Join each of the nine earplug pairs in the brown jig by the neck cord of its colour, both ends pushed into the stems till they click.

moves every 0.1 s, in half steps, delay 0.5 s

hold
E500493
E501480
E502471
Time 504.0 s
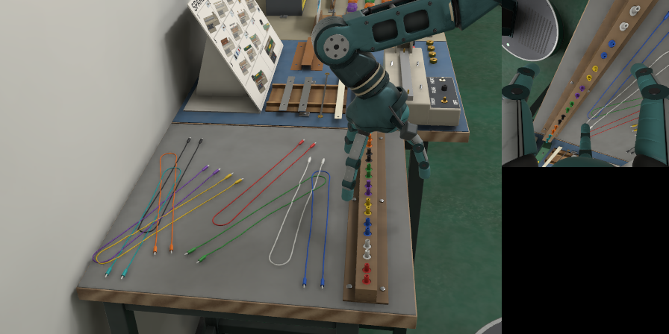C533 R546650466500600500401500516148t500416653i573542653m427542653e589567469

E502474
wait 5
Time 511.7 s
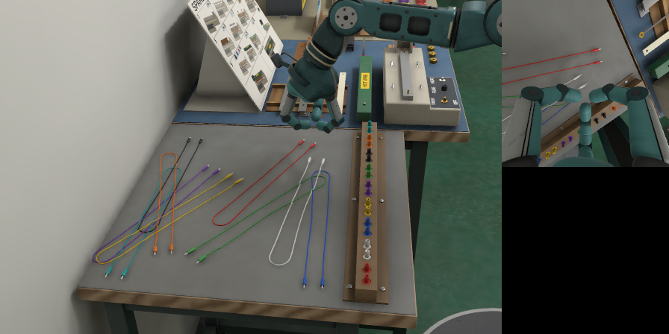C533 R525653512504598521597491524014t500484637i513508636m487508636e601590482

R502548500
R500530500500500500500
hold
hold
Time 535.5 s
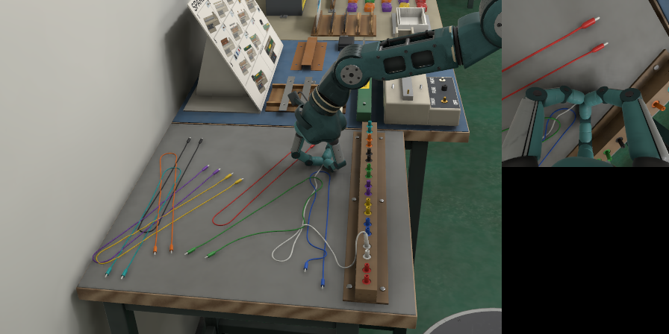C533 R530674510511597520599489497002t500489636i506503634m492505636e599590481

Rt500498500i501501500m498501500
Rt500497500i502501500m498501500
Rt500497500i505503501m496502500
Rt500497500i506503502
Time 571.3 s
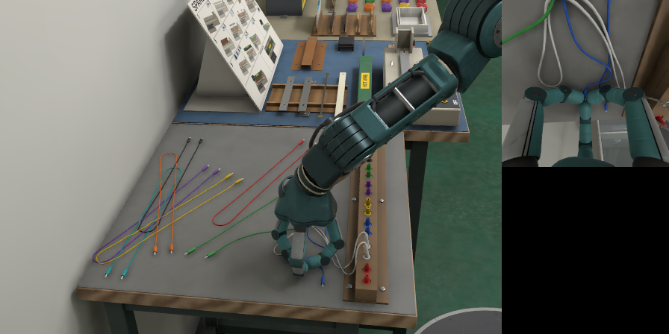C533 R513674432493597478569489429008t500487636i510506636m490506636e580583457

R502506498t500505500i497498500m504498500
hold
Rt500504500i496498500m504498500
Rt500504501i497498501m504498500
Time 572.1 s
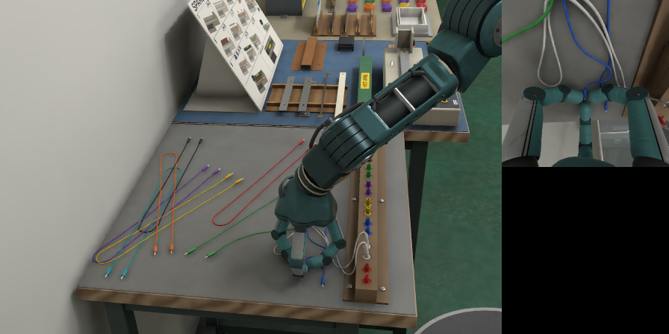C533 R513674432493597479569489429009t500488636i512507636m489506636e580583457

Rt500506497i493496496m508495494
Ri493496496
hold
hold
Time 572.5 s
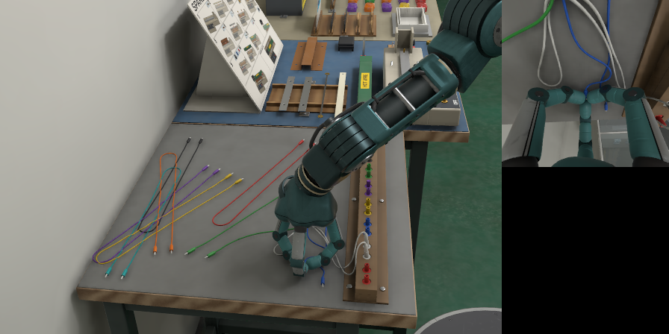C533 R513674432493597479569489429004t500490637i510506636m491505638e580583457

hold
hold
R500500500
hold
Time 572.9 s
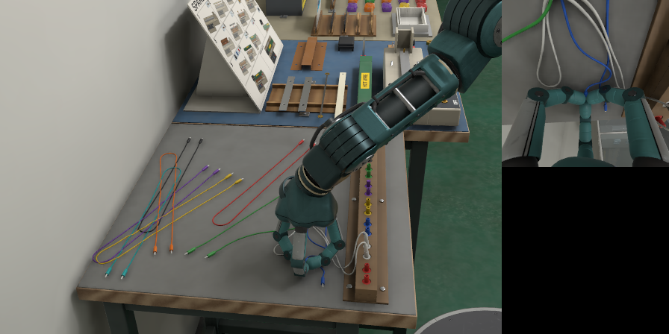C533 R513674432493597479569489429003t500491636i509505636m492505637e580583457

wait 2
R500502500t500504497
R500504500t500501498i497498497m503498496
Rt500496500i502501500m498501499
Rt500494501i504502501m495503500
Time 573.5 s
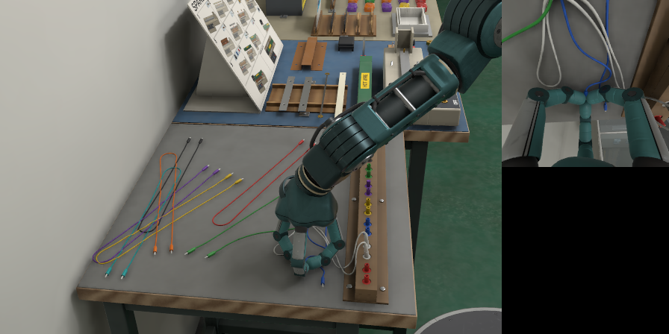C533 R513674432494597479569489429003t500491636i509505636m492505637e580583457

Rt500494501i504503501m494503500
Rt500495501i505503501m496502500
R502504500t500496502i504503502
Rt500496502i504502502
R500496500
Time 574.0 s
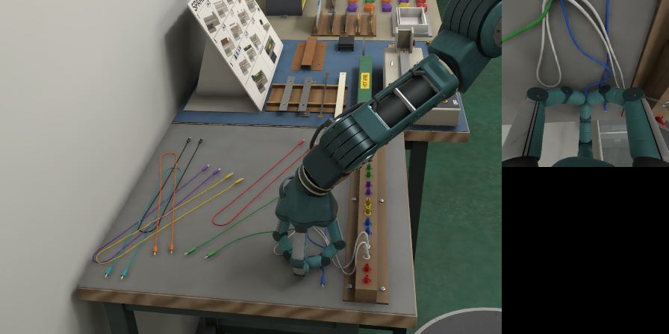C533 R513674432493597478569489429004t500490635i509505635m492505636e580583457

R500480500
R500462500t500499501i501500501
R502456500t500502500i499499500
R502464500
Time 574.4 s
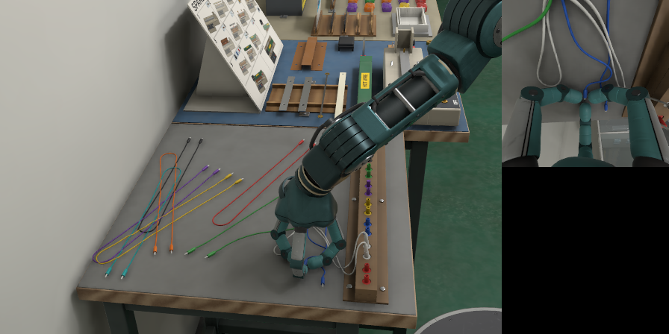C533 R513674432493597479569489429013t500485635i512507635m487508636e580583457

R502482500t500502499
hold
hold
Ri499500500
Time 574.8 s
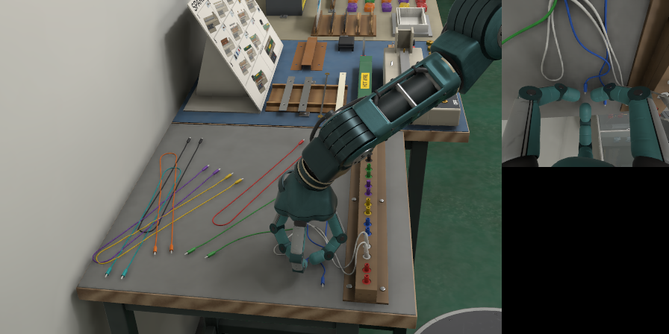C533 R513670432493597479569489429018t500482637i515509637m487508636e583585459

hold
hold
R502498502
hold
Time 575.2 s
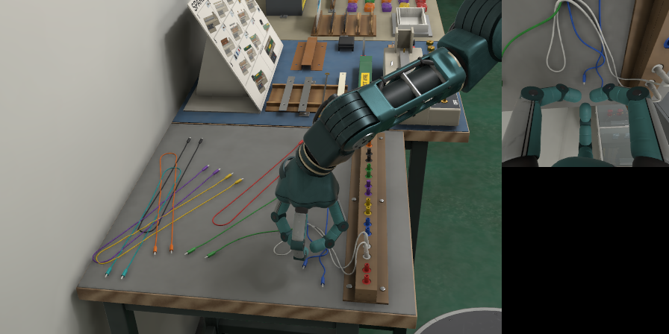C533 R513665431493597478569489429015t500484637i514508637m487508636e585586460

hold
hold
R500518502500504498500
R499536506500506498500
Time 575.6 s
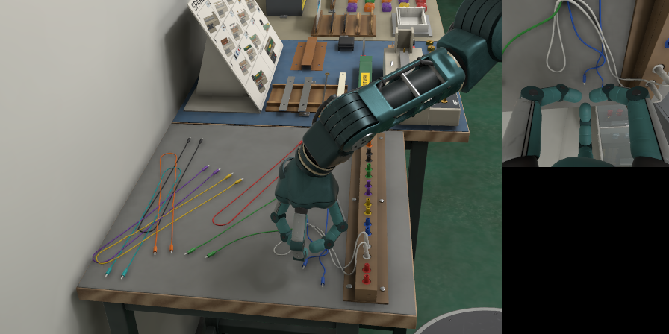C533 R513665431493597478569489429015t500484636i513508637m487508636e585586460

R497538507500506500500
R498530502
R500522502
R500516500500502500500
R500508500
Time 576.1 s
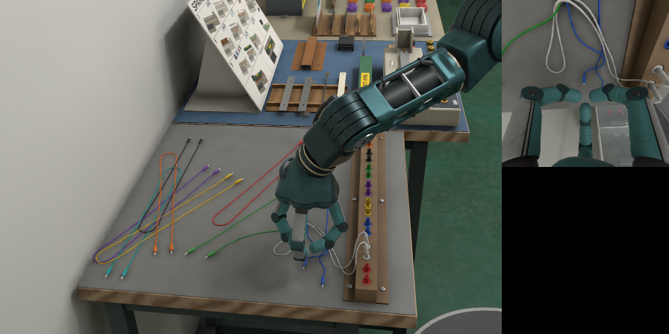C533 R514667432494597478568488428014t500484636i513508637m487508636e584585459

R502504500
Rt500500501
Rt500502501i498499501m502499500
Rt500504501i496498501m504498500
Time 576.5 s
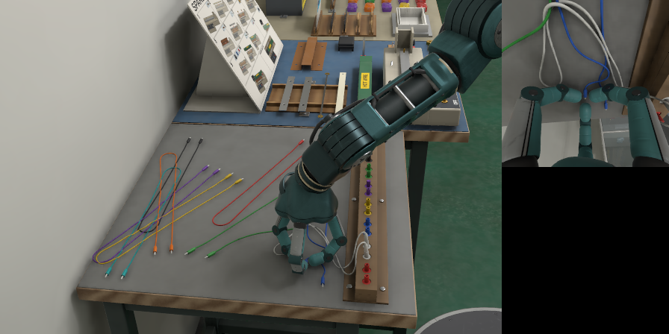C533 R513674433493597479566488426014t500484636i513508637m487508636e581583458

Rt500504501
Rt500504500i496498500m504498500
R500504500t500499500i498499500m504498500
Ri501500500m504498500
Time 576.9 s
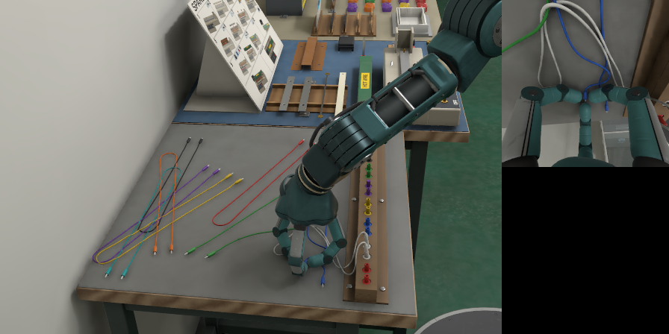C533 R513674433493597479566488426014t500485636i513507636m487508636e580583457

Rm504498500
Rm504498500
Rm504498500
Rm504498500
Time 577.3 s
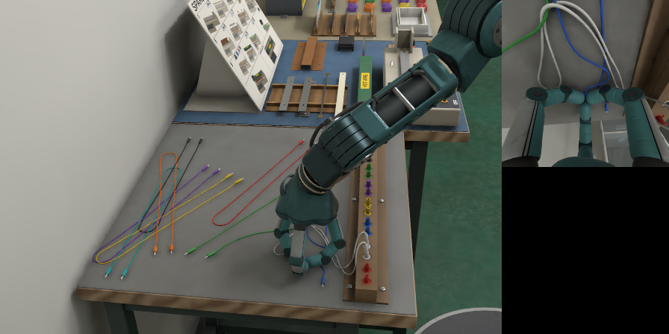C533 R513674433493597479566488426005t500490636i509505636m490506636e580583457

Rm504498500
Rt500501500i498499499m502499499
Rt500503498i495497497m504498496
hold
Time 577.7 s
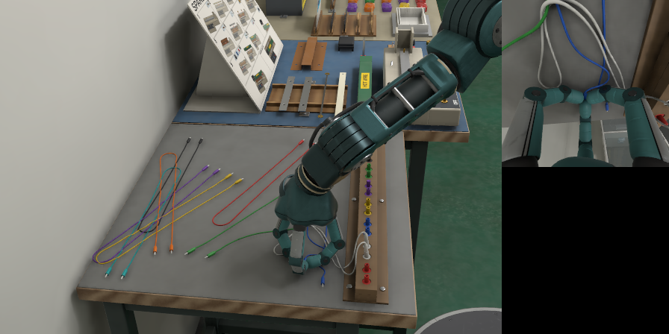C533 R513674432493597478566488426004t500488636i510506636m493504636e580583457

hold
Rt500503499m504498498
Ri495497497m505497498
Rt500504498i494497496m505497497
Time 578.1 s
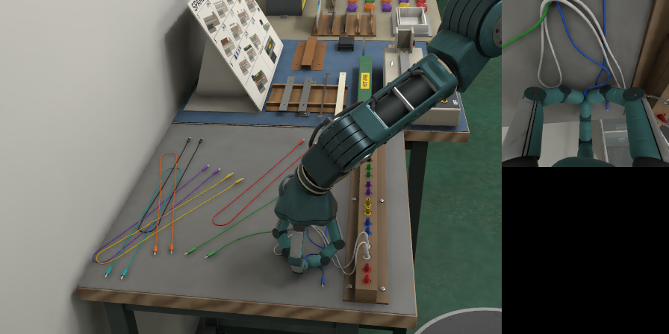C533 R513674432493597478566488426003t500488636i510506636m494503636e579583457

Rm506497496
hold
hold
R500500500
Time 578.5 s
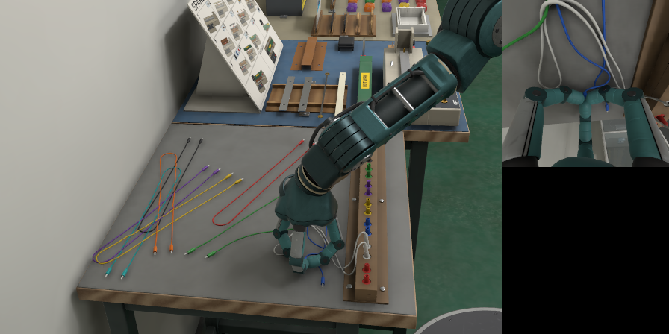C533 R513674432493597478566488426001t500489635i509505636m495503635e580583457

hold
hold
hold
Rm505497497
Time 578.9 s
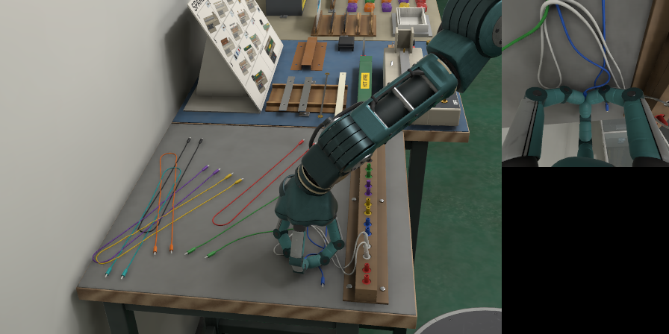C533 R513674432493597478566488426001t500489636i509505636m495503635e580583457

Rt500501499i497499498m501500499
Rt500497500i502501500m494503501
Rt500495501i504502501m492505502
hold
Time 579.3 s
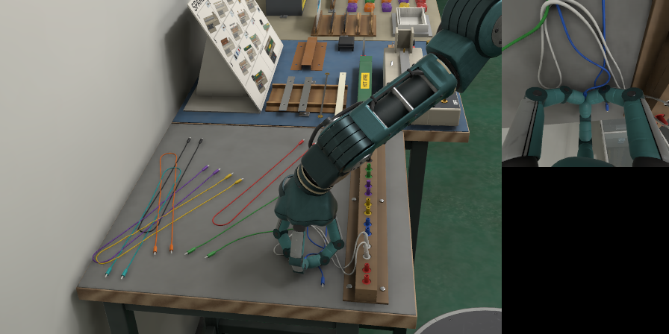C533 R513674432493597479566488426001t500489636i509505636m495503635e579583457

Rt500497501i504502501
Rm498501500
Ri503502501
R500502502
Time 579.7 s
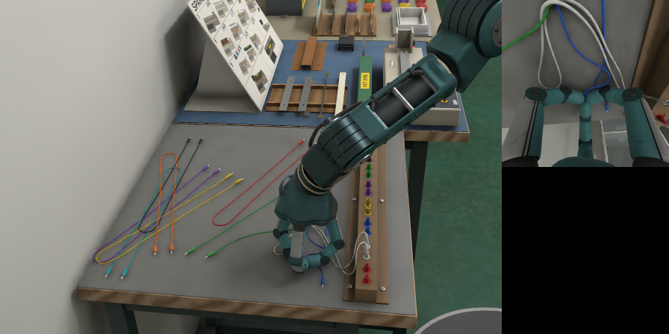C533 R513674432493597479566488426003t500489635i509505636m494503635e579583457

R503504508
R506504509t500504501i497498501m504498500
R505504507
Rt500504501i496498501m504497500
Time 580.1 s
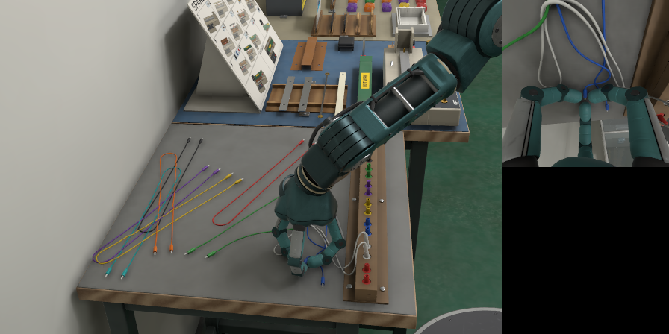C533 R513674432493597479566488426013t500485636i512507636m487507637e579583457

Rt500504500i496498500m505497500
Rt500499500i496497500
Rt500499500i500500499m505497500
R502506502m505497500
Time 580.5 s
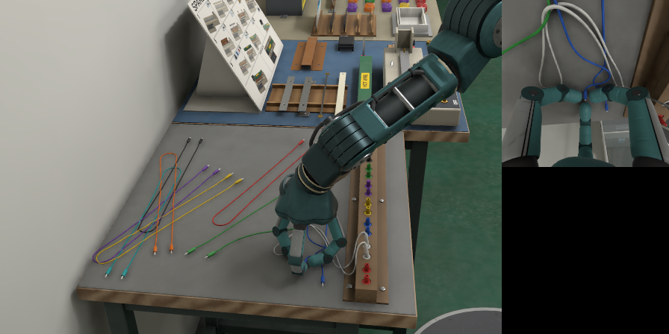C533 R513674433493597479566488426012t500486636i513507636m488507637e580583458

Ri501500500
Rm505497500
Rt500502499i498499499m502499498
Rt500504497i495497496m504497496
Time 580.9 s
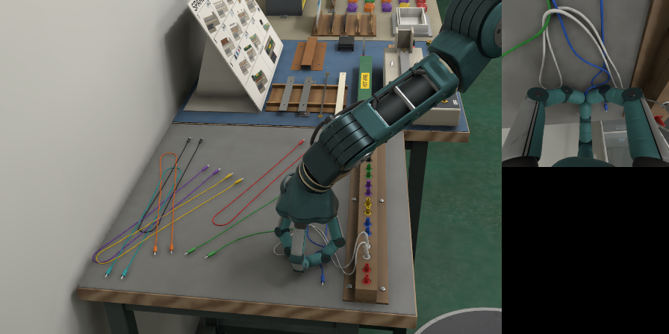C533 R513674434493597478566488426003t500490637i509505637m492504637e581583458

hold
Rm505497497
Rt500504498i495497497m505497497
Ri494497496m506497496
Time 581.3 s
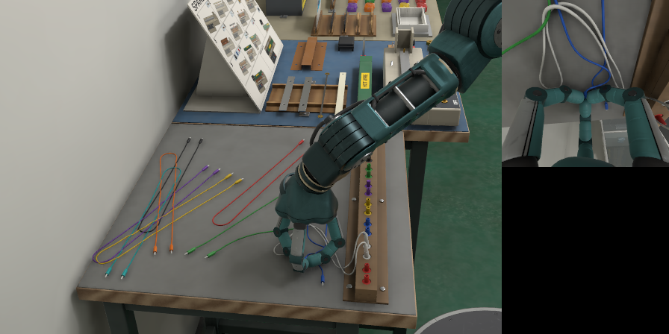C533 R513674433493597478566488426003t500489637i510506637m495503637e580583458

Rt500505497i493496495m507496496
hold
hold
R500500500500500500500
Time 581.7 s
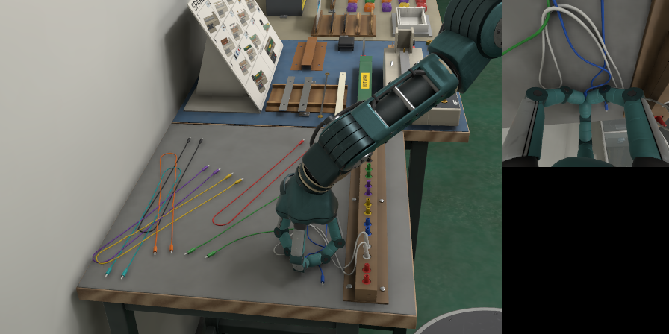C533 R513674433493597478566488426001t500490636i509505636m495503635e580583458

hold
hold
hold
hold
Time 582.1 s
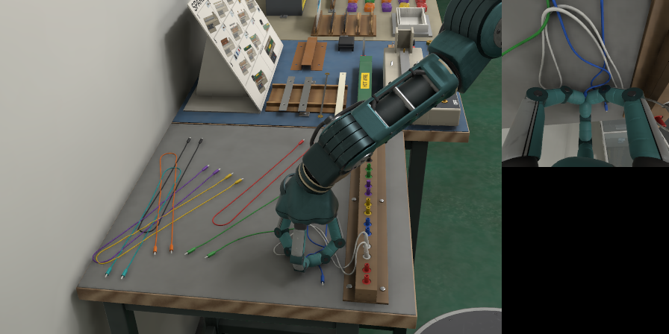C533 R513674433493597478566488426001t500490636i509505636m495503635e580583458

R500502502t500502498i496498497m502499497
R503504504t500498500i501501499m496503500
Rt500495500i504502500m492505501
Rt500495501i505503501
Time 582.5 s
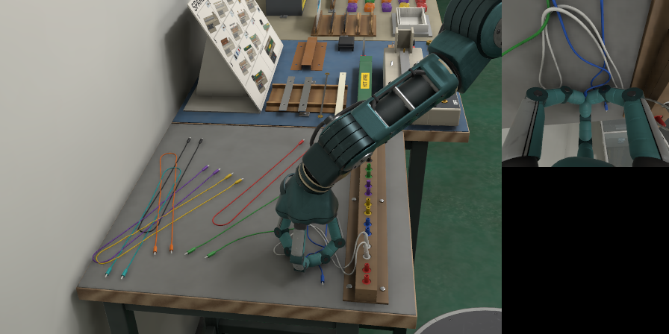C533 R513674433493597478566488426001t500490636i509505636m496503636e581583458

Rt500495502m493504502
R500498500t500496502i504502502m497502501
R500482500
R500466500t500497501i503501501
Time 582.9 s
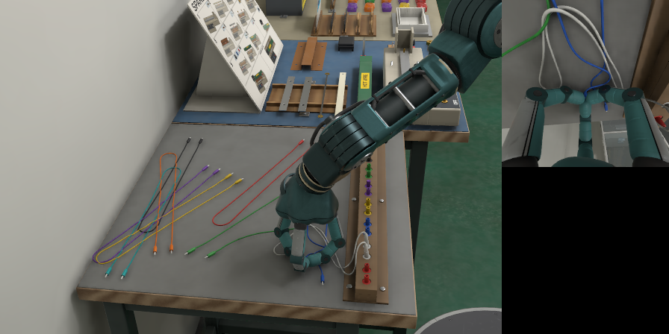C533 R513674433493597478566488426001t500490636i509505636m495503635e581584458

R500456500t500501500i499500500
R500460500
R500478500
R500494500
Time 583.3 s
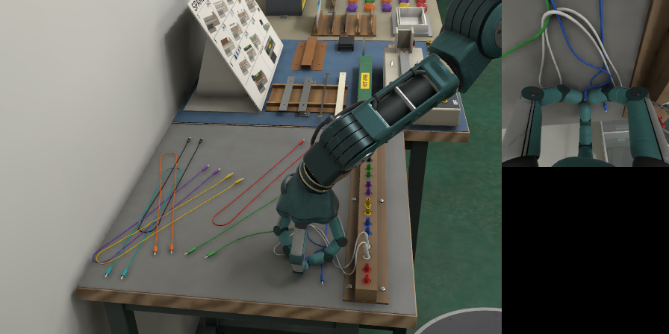C533 R513674434493597479566488426014t500485636i513507636m486508637e581584458

hold
hold
R494484501502508500500
R487466504502520500500
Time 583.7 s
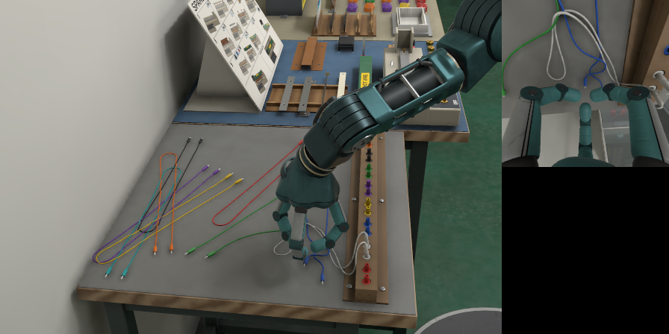C533 R514666434493597478566488426016t500484637i514508637m486508637e585586460

R475450508500536500500
R465442512500552500500
R460446513500560500500
R463460512500556500500
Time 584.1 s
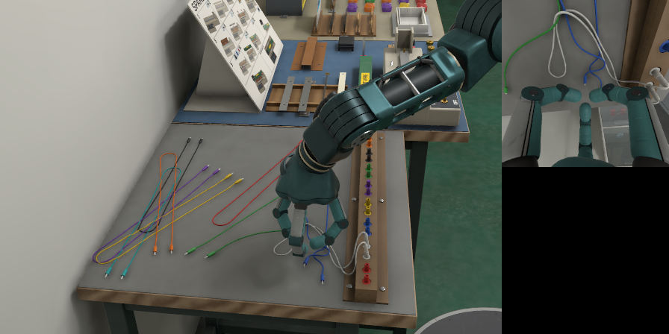C533 R513665434493597478566488426015t500484637i513508637m486508637e586586461

R477490508500534498500
R492516501
R500518500500502500500
hold
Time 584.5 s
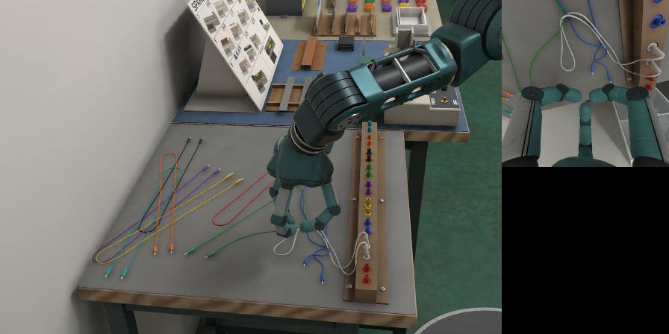C533 R510657435489597481549489414015t500484637i513508637m486508637e582584459

hold
hold
hold
B501500500
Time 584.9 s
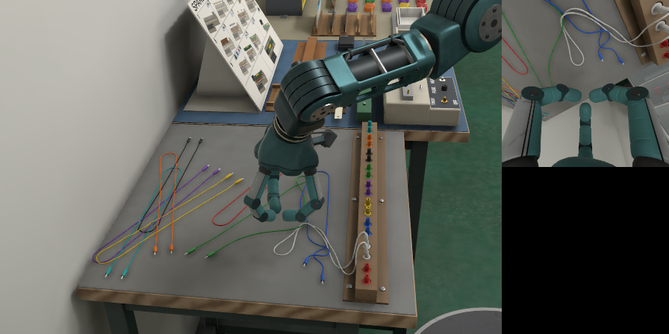C533 R503652437484597485519488402015t500484637i513508637m486508637e574580456

B503500500
B504500500
B504500500
B505500500
B506500500
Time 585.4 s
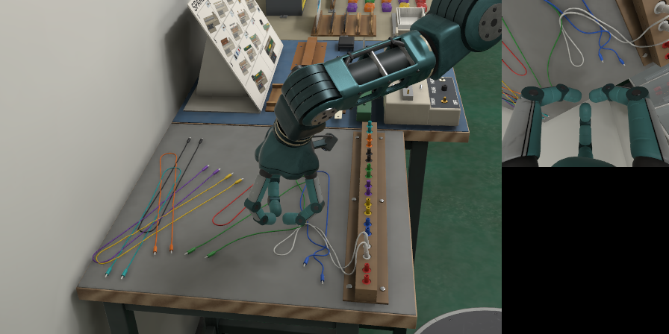C533 R503653437483597485518488402015t500484637i513508637m486508637e574580456

B507500500
B507500500
B508500500
B509500500
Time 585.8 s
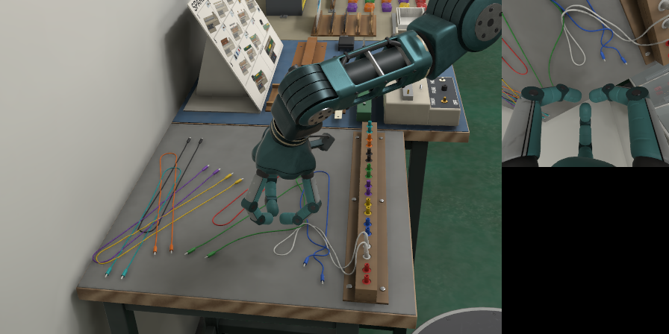C533 R502653437483597485518488402015t500484637i513508637m486508637e573580456

B510500500
B510500500
B510500500
B510500500
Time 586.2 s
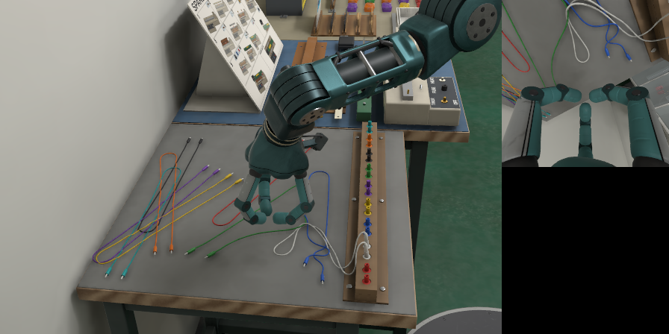C533 R499653438483597485518488402015t500484637i513508637m486508637e570580457

B510500500
B511500500
B511500500
B510500500
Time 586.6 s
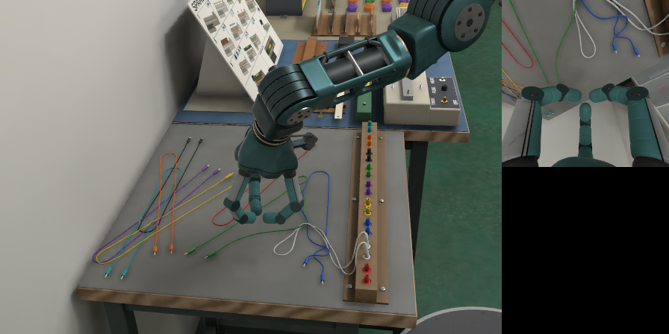C533 R495653439483597485518488402015t500484637i513508637m486508637e566580457

B510500500
B511500500
B510500500
B509500499
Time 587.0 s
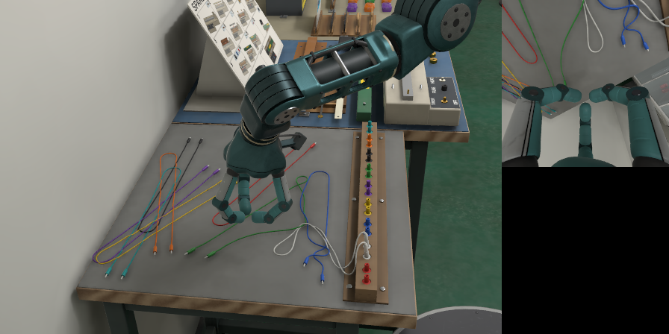C533 R490653439483597485518488402015t500484637i513508637m486508637e562580458

B509500499
B509500500
B508500500
B507500500
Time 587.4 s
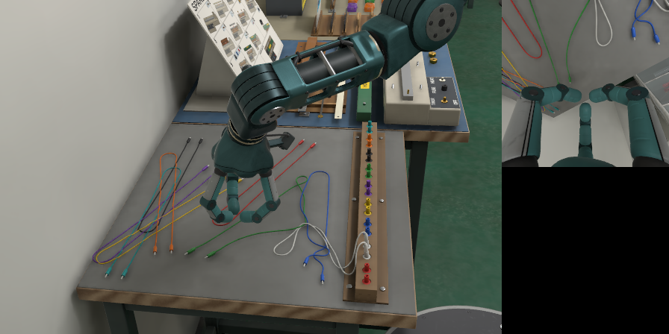C533 R486653440483597485518488402015t500484637i513508637m486508637e557580459

B506500500
B505500500
B504500500
B504500500
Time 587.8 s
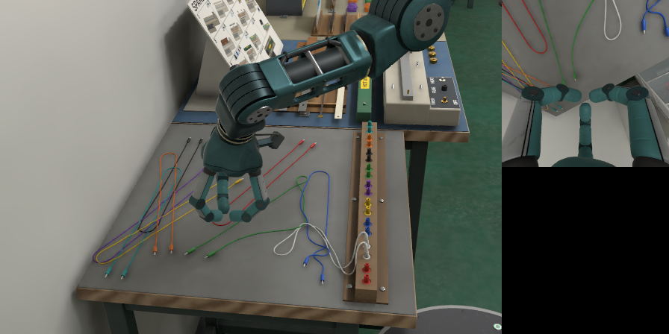C533 R482653441483597485518488402015t500484637i513508637m486508637e553580459

hold
B502500500
hold
hold
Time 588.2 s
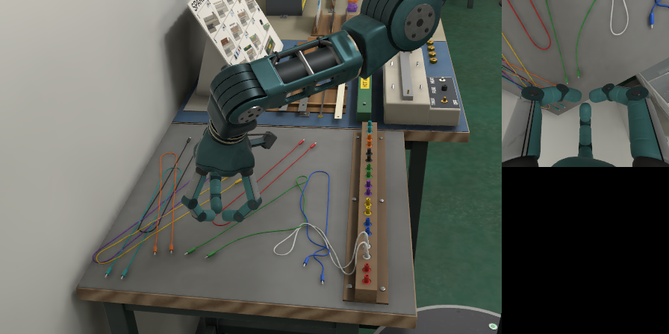C533 R479653441483597485518488402015t500484637i513508637m486508637e550580460

hold
hold
hold
hold
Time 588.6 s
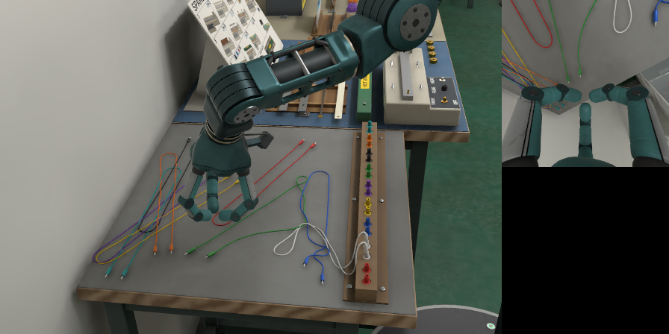C533 R478653442483597485518488402015t500484637i513508637m486508637e549580460

hold
hold
hold
hold
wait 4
